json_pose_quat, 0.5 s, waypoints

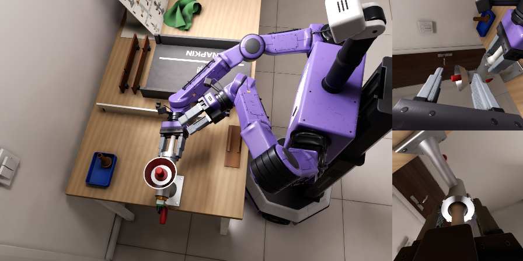R 506 318 141, -18 98 0, -93 -17 32, 60. L 451 254 279, 66 70 -28, -33 -7 -94, 55. Base. Camera 237 639 1156, 19 -39 -90, -95 -32 -6
{"right": {"position": [0.506, 0.318, 0.141], "rotation": [0.359, -0.459, 0.536, 0.610], "gripper": 0.060}, "left": {"position": [0.451, 0.254, 0.279], "rotation": [0.577, -0.711, 0.367, -0.164], "gripper": 0.055}, "base": [0.000, 0.000, 0.000]}

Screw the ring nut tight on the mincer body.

{"right": {"position": [0.506, 0.319, 0.142], "rotation": [0.405, -0.500, 0.499, 0.581], "gripper": 0.038}}
